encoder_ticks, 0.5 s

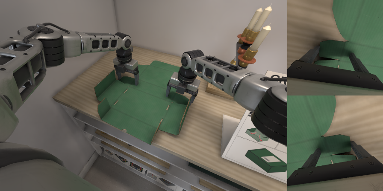R joints 76 -11 -96 32 86 -76 49, 543 46 14, 0 3 -100, -8 -100 -3, 97. L joints 81 37 -102 53 97 -71 12, 562 323 14, 0 -3 -100, -7 -100 3, 97. Torso joints 465. Base. Head 24 48. Camera 112 32 477, 61 27 -74, 41 -91 0
2916,1920,960,2415,3031,1188,2607,97,2964,2472,887,2656,3148,1242,2180,97,465,0,0,2048,2321,2593

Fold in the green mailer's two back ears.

2952,1914,986,2435,3038,1157,2623,96,3003,2489,903,2709,3149,1201,2209,96,465,0,0,2048,2319,2593
